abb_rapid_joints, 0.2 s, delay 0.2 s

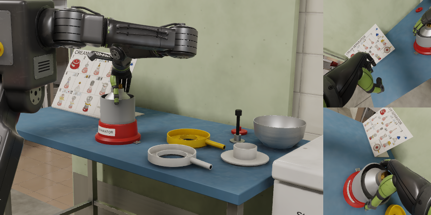R joints 76 62 -92 123 49 -54 50, 450 -188 150, 0 2 -100, 92 39 1, 96, tips 16 -24 117, 21 114 119, 5 113 123, -12 110 120, -28 105 102. L joints 114 50 -105 111 86 -56 36, 494 143 314, -1 0 -100, -87 49 1, 25, tips 16 -19 106, 17 -74 107, 7 -43 74, -10 -40 66, -21 -40 59. Torso joints 433. Base. Camera -1216 -840 524, 94 27 -22, 28 -96 1
T_ROB_R: MoveAbsJ [76.0,62.1,-91.5,122.6,49.2,-53.8,50.1], vmax, fine, tool0;
T_ROB_R: g_MoveTo 96.0;
T_ROB_R: Set_thumb [16.2,-24.1,117.0];
T_ROB_R: Set_index [21.3,114.0,119.3];
T_ROB_R: Set_middle [4.6,113.1,122.8];
T_ROB_R: Set_ring [-12.0,110.3,119.9];
T_ROB_R: Set_little [-28.1,105.4,101.5];
T_ROB_L: MoveAbsJ [114.2,49.8,-105.3,111.0,85.6,-56.4,35.9], vmax, fine, tool0;
T_ROB_L: g_MoveTo 24.9;
T_ROB_L: Set_thumb [16.5,-18.8,106.2];
T_ROB_L: Set_index [16.7,-74.4,107.3];
T_ROB_L: Set_middle [6.7,-43.1,73.8];
T_ROB_L: Set_ring [-9.7,-40.2,66.3];
T_ROB_L: Set_little [-21.2,-39.5,59.4];
Set_torso [433.0];
Set_base [0.0,0.0,0.0];

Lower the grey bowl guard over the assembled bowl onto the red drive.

T_ROB_R: MoveAbsJ [76.4,62.3,-91.3,122.9,49.8,-54.2,49.8], vmax, fine, tool0;
T_ROB_R: Set_thumb [17.4,-26.4,115.3];
T_ROB_R: Set_index [21.4,116.1,117.8];
T_ROB_R: Set_middle [4.6,115.2,121.3];
T_ROB_R: Set_ring [-12.1,112.4,118.5];
T_ROB_R: Set_little [-28.1,107.4,100.0];
T_ROB_L: g_MoveTo 25.2;
T_ROB_L: Set_middle [6.7,-43.1,73.9];
T_ROB_L: Set_little [-21.1,-39.5,59.5];
